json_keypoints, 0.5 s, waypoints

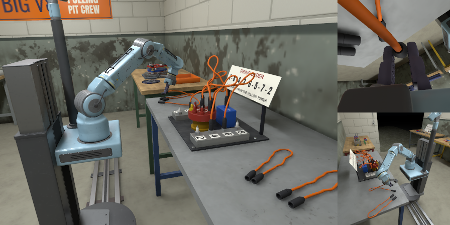R 504 347 934, -41 -9 -91, -36 -90 25, 18. Base. Camera 196 -1083 1297, 21 92 -33, 97 -23 -3
{"arm": {"points": [552.9, 358.4, 1043.1, 510.5, 364.3, 929.4, 497.0, 330.6, 938.9]}, "base": [0.0, 0.0, 0.000]}

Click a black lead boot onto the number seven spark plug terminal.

{"arm": {"points": [598.3, 276.6, 1069.7, 587.3, 247.8, 953.3, 573.0, 234.8, 959.6]}, "base": [0.0, -0.1, 0.000]}
